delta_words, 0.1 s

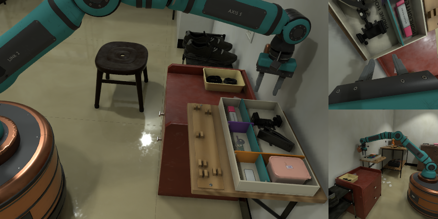R 391 496 753, 0 100 0, -97 0 26, 50. Base. Camera 1209, 5 63 78, 100 -8 0

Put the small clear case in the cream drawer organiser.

R right 4 down 29 away 77 cw 4 B500500500
